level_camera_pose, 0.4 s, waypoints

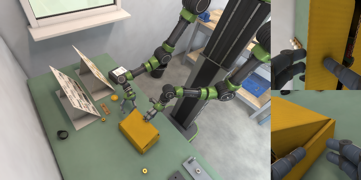R 18 938 582, -9 52 -85, -99 1 11, 30, tips 0 -24 145, 12 23 146, -12 23 146. L 147 895 504, -65 50 -58, 37 87 33, 26, tips 0 21 144, 12 -22 146, -12 -22 146. Base. Camera 1829, 6 76 64, 100 -8 0
R504734395491552415401501511030t500500500i500500500m500500500 L537724376435550442537587533026t500500500i500500500m500500500 B500500500

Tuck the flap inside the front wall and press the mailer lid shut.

R505736395491553416401500511031t500499501i500501500 L538728377432542439531591528028t500502501
